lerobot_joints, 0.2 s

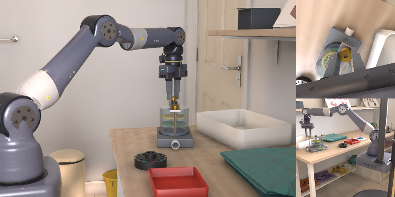R joints -30 57 31 0 91 -91, 607 312 153, 0 1 -100, 86 50 1, 27. Torso joints 419. Camera 161 -1097 391, 24 96 -16, 97 -24 0
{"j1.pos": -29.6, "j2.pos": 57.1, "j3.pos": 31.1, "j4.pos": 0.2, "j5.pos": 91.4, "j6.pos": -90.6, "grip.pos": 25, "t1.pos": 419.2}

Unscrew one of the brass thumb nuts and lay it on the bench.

{"j1.pos": -29.8, "j2.pos": 56.9, "j3.pos": 31.1, "j4.pos": -0.3, "j5.pos": 91.6, "j6.pos": -120.4, "grip.pos": 17, "t1.pos": 419.2}
